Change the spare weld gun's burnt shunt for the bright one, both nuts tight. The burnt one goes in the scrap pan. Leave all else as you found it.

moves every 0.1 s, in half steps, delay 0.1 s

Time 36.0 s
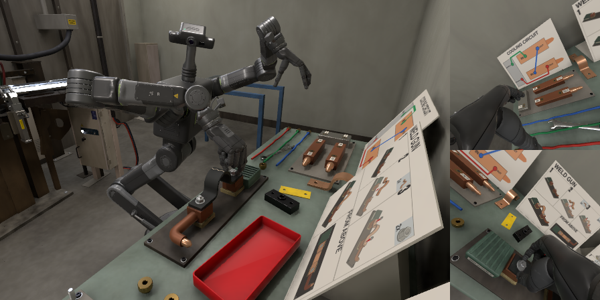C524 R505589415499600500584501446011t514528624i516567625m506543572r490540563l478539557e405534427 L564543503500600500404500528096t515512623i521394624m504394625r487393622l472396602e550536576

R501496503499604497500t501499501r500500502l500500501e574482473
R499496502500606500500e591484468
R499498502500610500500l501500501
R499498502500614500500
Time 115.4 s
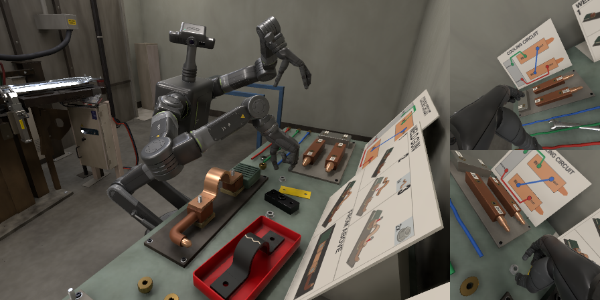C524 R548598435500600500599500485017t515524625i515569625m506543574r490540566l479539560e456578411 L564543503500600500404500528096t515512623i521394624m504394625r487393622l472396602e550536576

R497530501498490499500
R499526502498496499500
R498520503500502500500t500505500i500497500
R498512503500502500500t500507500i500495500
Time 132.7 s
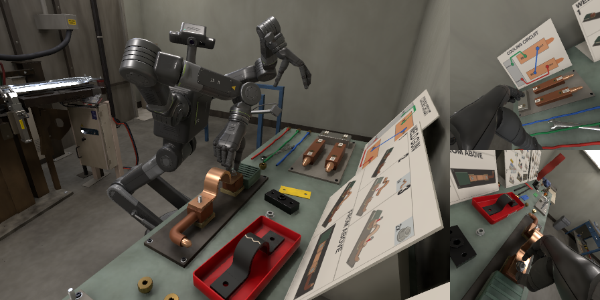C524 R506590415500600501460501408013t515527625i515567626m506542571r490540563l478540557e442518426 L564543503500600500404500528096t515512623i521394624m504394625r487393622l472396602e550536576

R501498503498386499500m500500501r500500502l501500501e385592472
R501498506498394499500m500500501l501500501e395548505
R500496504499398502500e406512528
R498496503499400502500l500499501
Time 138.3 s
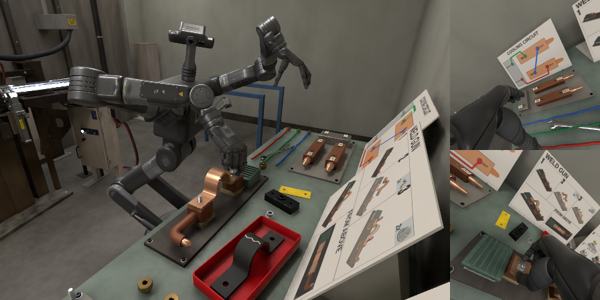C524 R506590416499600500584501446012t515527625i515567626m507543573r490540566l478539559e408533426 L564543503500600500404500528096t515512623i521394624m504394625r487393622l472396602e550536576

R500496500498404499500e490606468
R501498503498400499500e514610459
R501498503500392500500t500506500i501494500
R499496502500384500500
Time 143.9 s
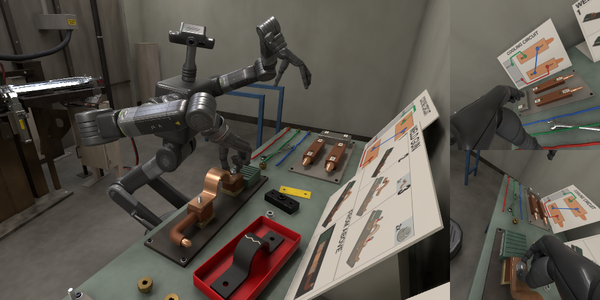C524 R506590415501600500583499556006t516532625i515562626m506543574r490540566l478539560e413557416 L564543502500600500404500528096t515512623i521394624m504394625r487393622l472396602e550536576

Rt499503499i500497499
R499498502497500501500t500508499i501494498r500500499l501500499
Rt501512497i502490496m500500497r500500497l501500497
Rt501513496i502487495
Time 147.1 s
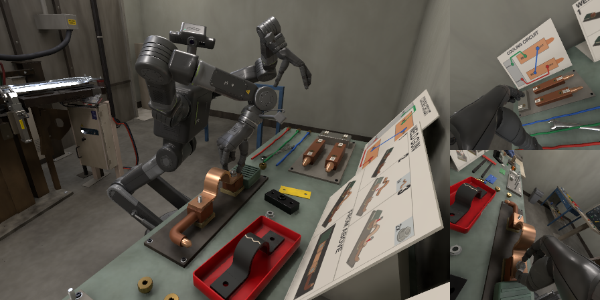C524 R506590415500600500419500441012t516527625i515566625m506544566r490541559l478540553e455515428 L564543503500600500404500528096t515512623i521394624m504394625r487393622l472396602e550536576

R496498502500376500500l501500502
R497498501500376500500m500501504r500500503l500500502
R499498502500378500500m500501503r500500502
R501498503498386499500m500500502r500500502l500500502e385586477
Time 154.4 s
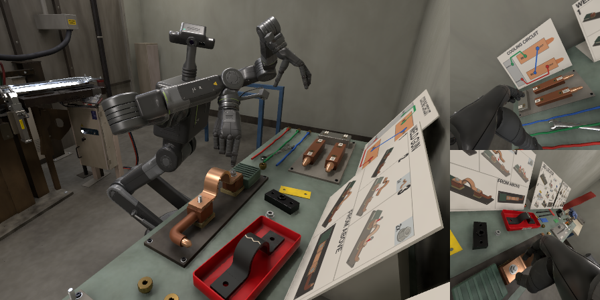C524 R506581415500600500497500400015t515525624i515569625m506543572r490541565l479539560e435547413 L564543503500600500404500528096t515512623i521394624m504394625r487393622l472396602e550536576

R504498498500496500500m500500502
R520498480500482500500m500501502
R537500460500466500500e500534493
R552502443500444500500e492550490
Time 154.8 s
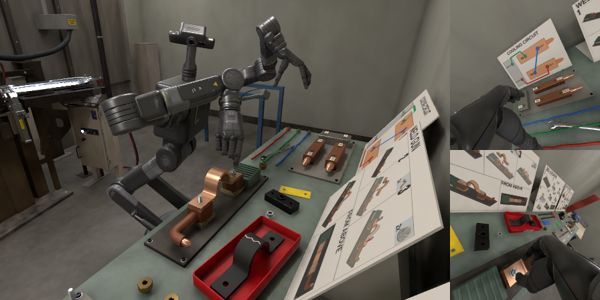C524 R508581413500600500504500400016t515525624i515569625m507543574r490540566l479539560e434547412 L564543503500600500404500528096t515512623i521394624m504394625r487393622l472396602e550536576

R559504433500430500500e489554491
R563504426499422497500
R563506426499420497500
R563516431499420497500
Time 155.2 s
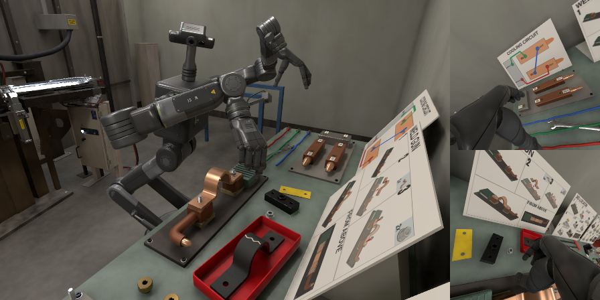C524 R520582399499600501548501412016t515525624i515569625m507544575r490540566l479539560e433556411 L564543503500600500404500528096t515512623i521394624m504394625r487393622l472396602e550536576

R555528440499424497500
R538548458498430496500
R519556477498440496500
R506556494499456497500
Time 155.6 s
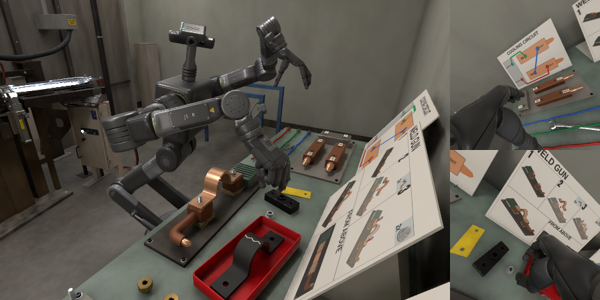C524 R529589389499600500584501445016t515525624i515569625m507544575r490540566l479539560e433558411 L564543503500600500404500528096t515512623i521394624m504394625r487393622l472396602e550536577

R500544500499470497500
R498526503
hold
hold
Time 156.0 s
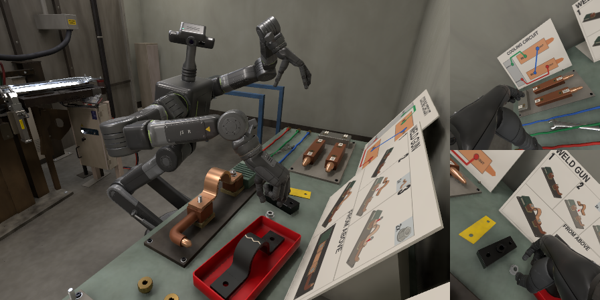C524 R530597388500600500592500461016t515525624i515569625m507544575r490540566l479539560e431561411 L564543503500600500404500528096t515512623i521394624m504394625r487393622l472396602e550536577

R499496502500500500500
hold
hold
R498506503
R498518503
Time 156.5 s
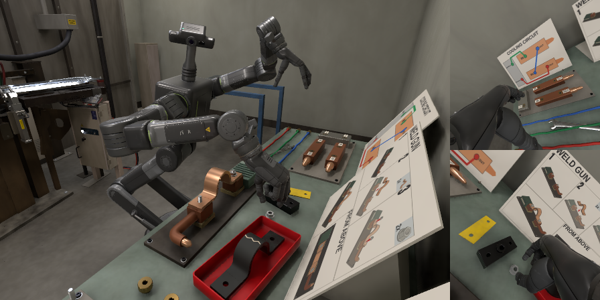C524 R530597388500600500592500461016t515525624i515569625m507544575r490540566l479539560e431561411 L564543503500600500404500528096t515512623i521394624m504394625r487393622l472396602e550536577

R498530503
R499530502
R499528502500502500500
R499522502500504500500t500501500i500499500
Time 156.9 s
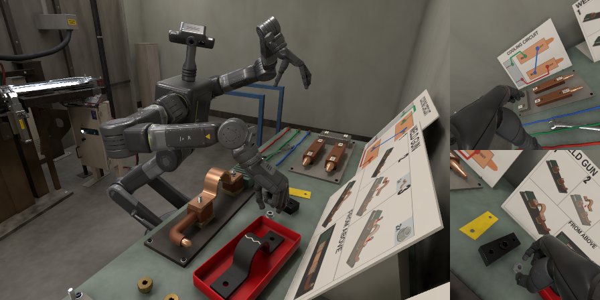C524 R530603388500600500592500461016t515525624i515569625m507544575r490540566l479539560e430562411 L564543503500600500404500528096t515512623i521394624m504394625r487393622l472396602e550536577

R498514503500502500500t500505500i500495500
R498504503500498500500
R498496503500496500500t500504500i500495500
R499496502t500504500i500494500
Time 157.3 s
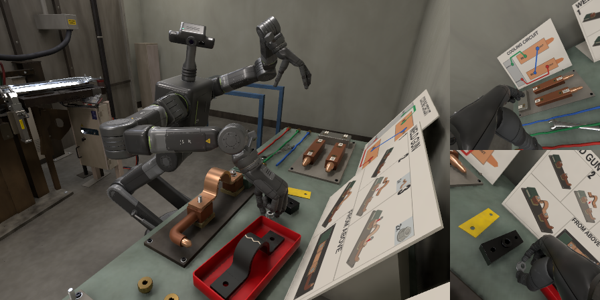C524 R530606388500600500592500461010t515529624i515565626m507544575r490540566l479539560e430563411 L564543503500600500404500528096t515512623i521394624m504394625r487393622l472396602e550536577

Rt500504500i501494500
Rt500504500i501494500
Rt500502499i500496499
Rt501507498i501493497m500500498r500500498l500501498
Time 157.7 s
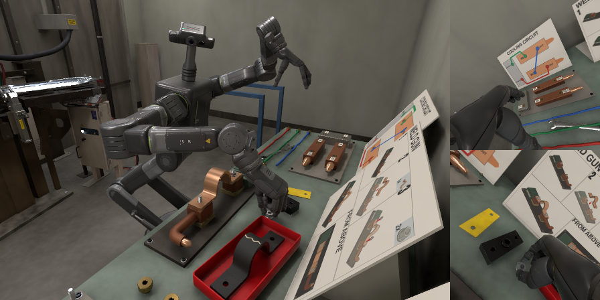C524 R530606388500600500592500461005t515531625i516560626m507544575r490540566l479539560e430563411 L564543503500600500404500528096t515512623i521394624m504394625r487393622l472396602e550536577

Rt501511496i502489495m500500497r500500497l501500497
Rt501512496i502490496m500500497r500500497l501500497
Ri502489497m500500497r500500497l501500497
R498490503m500500497r500500497
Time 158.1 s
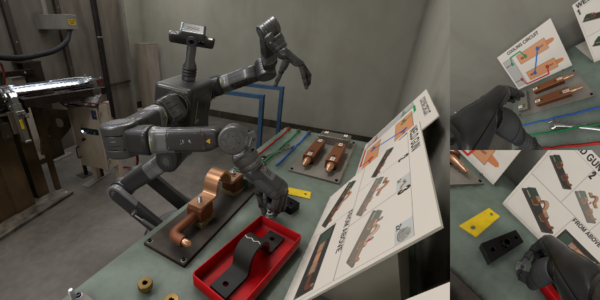C524 R530606388500600500592500461004t515532624i516559625m507544572r490540563l479539557e430563411 L564543503500600500404500528096t515512623i521394624m504394625r487393622l472396602e550536577

R498468503t501511497m500500497r500500497l500500498
R499442502498498499500m500500497r500500497l500500498
R499418502498490499500
R498400503500482500500m500500497r500501498l500501498
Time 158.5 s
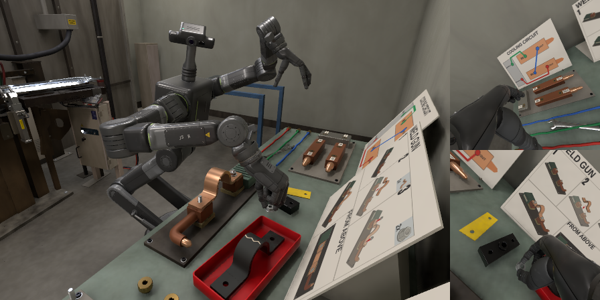C524 R530599388500600500592500462004t515533624i516560626m507544568r490540559l479539554e431562411 L564543503500600500404500528096t515512623i521394624m504394625r487393622l472396602e550536577

R496386502500474500500
R483384501500470500500i501489496m500500497r499501498l500501498
R448404496500466500500
R411430491500464500500
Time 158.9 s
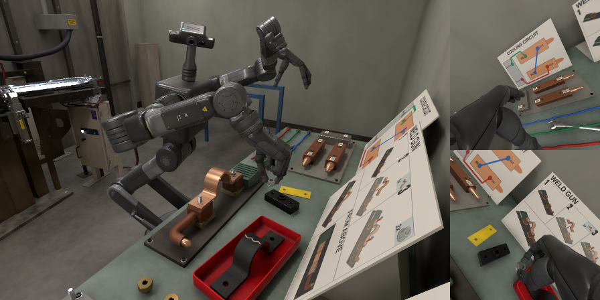C524 R528579388500600500598500478004t515532624i516559626m507544564r490541557l479541552e434558411 L564543503500600500404500528096t515512623i521394624m504394625r487393622l472396602e550536577

R384464486500466500500t502511497m500501498r500502499l500501499
R376486483502466501500
R376498483501468503500
R386500485501468503500
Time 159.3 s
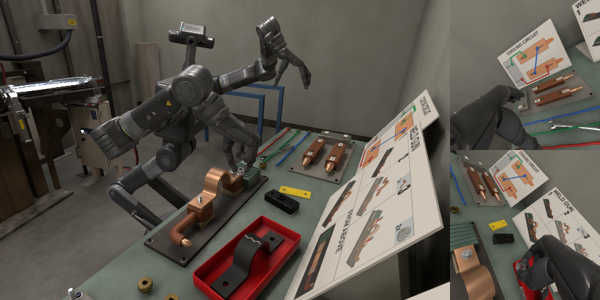C524 R506572384501600500600499502005t516532624i516559625m507545562r490543556l478542551e426563412 L564543503500600500404500528096t515512623i521394624m504394625r487393622l472396602e550536576

R397508487499472502500
R412518489500476500500
R438536494502480501500
R463548498501482503500
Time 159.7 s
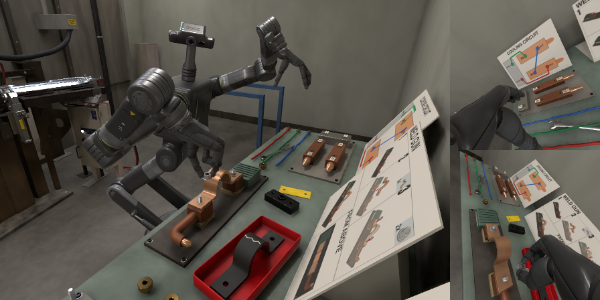C524 R488574382501600500598499520005t516532624i516559625m507545562r490543556l478542551e418570414 L564543503500600500404500528096t515512623i521394624m504394625r487393622l472396602e550536577

R483552501501486503500e486522508
R494542501499490502500e491522506
R499522502500496500500
hold
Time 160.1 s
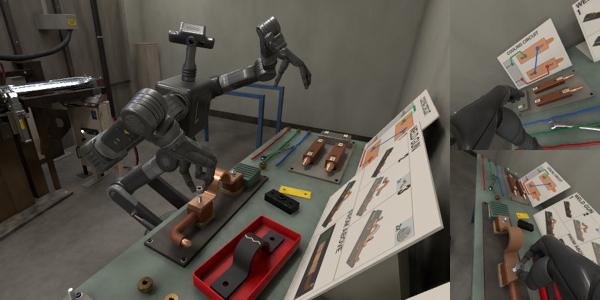C524 R485584381500600500596500528005t516532624i516559625m507545562r490543556l478542551e415575416 L564543503500600500404500528096t515512623i521394624m504394625r487393622l472396602e550536577

hold
hold
R498504503
R498510503
R498512503
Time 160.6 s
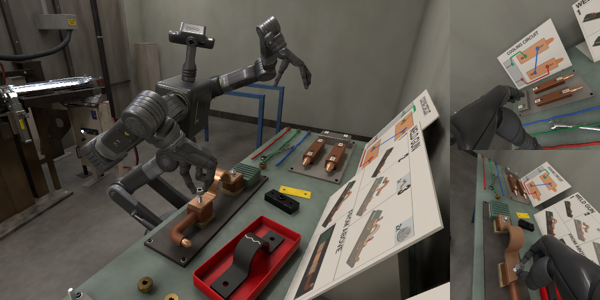C524 R484585381500600500596500528005t516532624i516559625m507545562r490543556l478542551e414576416 L564543503500600500404500528096t515512623i521394624m504394625r487393622l472396602e550536577

R499510502
R499510502
R498510503
R498510503
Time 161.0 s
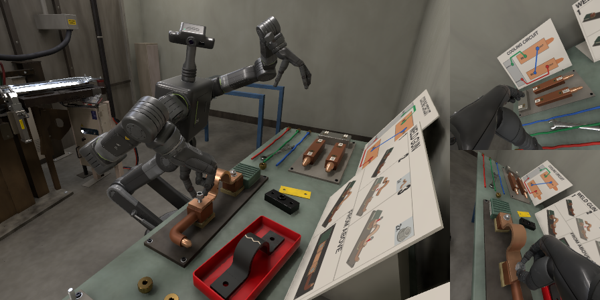C524 R484587381500600500596500528005t516532624i516559625m507545562r490543556l478542551e414577416 L564543503500600500404500528096t515512623i521394624m504394625r487393622l472396602e550536577

R498508503
R499504502
hold
hold
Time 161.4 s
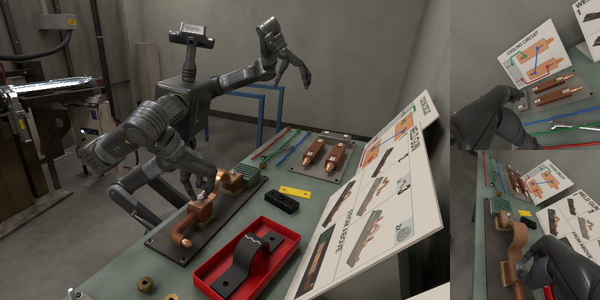C524 R485589381500600500596500528005t516532624i516559625m507545562r490543556l478542551e413577417 L564543503500600500404500528096t515512623i521394624m504394625r487393622l472396602e550536577

R498500503500546500500
R498500503500592500500e461538525
R498500503500620500500
R498498503500624500500e470526521
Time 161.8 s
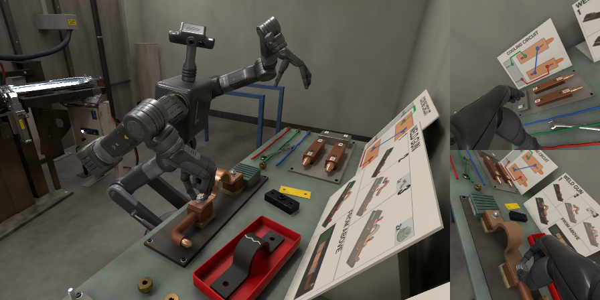C524 R484589381500600500598500481005t514533624i516560625m507545562r490543556l478542551e407582420 L564543503500600500404500528096t515512623i521394624m504394625r487393622l472396602e550537576

R499498502498624499500
R499498502498624499500e497496501
R498498503499624502500
R498498503499624502500
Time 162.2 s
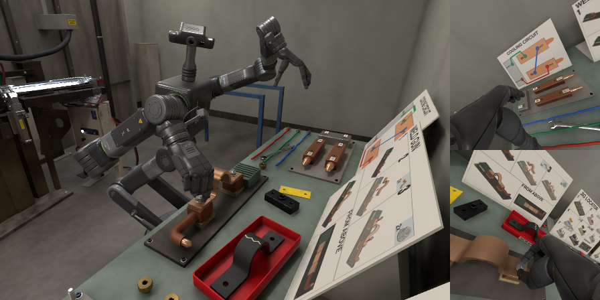C524 R484589381500600501553500415004t515533624i516560625m507545562r490543556l478542551e407581421 L564543503500600500404500528096t515512623i521394624m504394625r487393622l472396602e550536577

R498500503499624502500e552446467
R498498503499616502500
R499498502499582502500
R499498502499546502500e524464489 Le496498495
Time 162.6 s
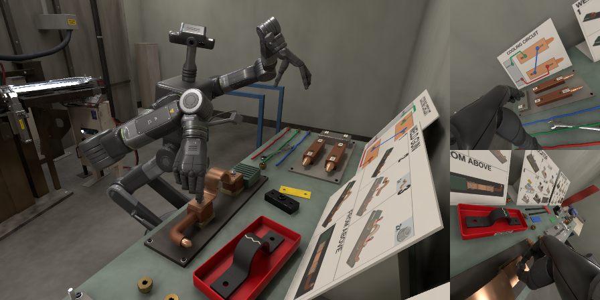C524 R484589381500600500487500401004t515533624i516560625m507545562r490543556l478542551e414574416 L564543503500600500404500528096t515512623i521394624m504394625r487393622l472396602e550537576

R498498503500522500500
R496498502500516500500
R498498503500514500500
R499498502502514501500
